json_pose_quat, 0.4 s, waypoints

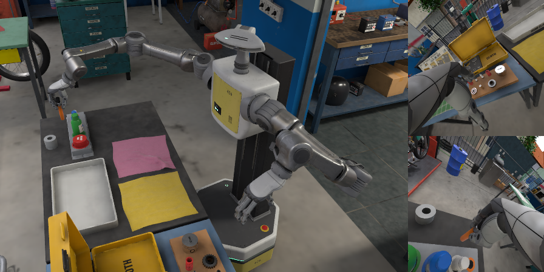R 750 -503 135, 3 -2 -100, 87 -50 4, 9, tips 16 35 134, 25 62 135, 6 60 135, -11 56 131. L 381 556 246, 0 0 -100, -100 0 0, 104, tips 9 10 133, 25 -112 135, 6 -113 135, -11 -113 131. Base. Camera 930 1114 1108, -42 -67 -61, -86 51 3
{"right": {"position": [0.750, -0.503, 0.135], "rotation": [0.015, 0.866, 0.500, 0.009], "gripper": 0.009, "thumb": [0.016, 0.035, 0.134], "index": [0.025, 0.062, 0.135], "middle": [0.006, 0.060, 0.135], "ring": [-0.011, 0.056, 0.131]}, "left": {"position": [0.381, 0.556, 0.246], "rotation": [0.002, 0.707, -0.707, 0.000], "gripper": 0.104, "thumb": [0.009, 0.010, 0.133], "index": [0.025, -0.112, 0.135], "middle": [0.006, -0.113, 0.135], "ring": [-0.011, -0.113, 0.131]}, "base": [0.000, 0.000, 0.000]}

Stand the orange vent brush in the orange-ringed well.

{"right": {"position": [0.681, -0.537, 0.131], "rotation": [0.012, 0.866, 0.501, 0.010], "gripper": 0.000, "thumb": [0.016, 0.049, 0.130], "index": [0.024, 0.054, 0.132], "middle": [0.006, 0.056, 0.133]}, "left": {"position": [0.381, 0.555, 0.246], "rotation": [0.001, 0.707, -0.707, 0.000]}}
